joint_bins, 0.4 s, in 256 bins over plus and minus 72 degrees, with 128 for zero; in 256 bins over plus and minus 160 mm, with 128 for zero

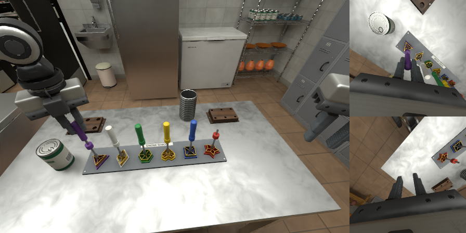R joints 101 75 -78 128 -74 106 79, 317 -286 229, 0 0 -100, 39 92 0, 28. L joints 116 68 -108 121 101 -91 88, 363 278 180, 0 0 -100, 59 -80 0, 16. Torso joints 261. Base. Head 3 43. Camera 123 4 456, 73 4 -68, 5 -100 0

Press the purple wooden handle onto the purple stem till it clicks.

128 128 128 128 128 128 128 65 123 129 126 129 123 132 128 0 128 128 128 128 128 128
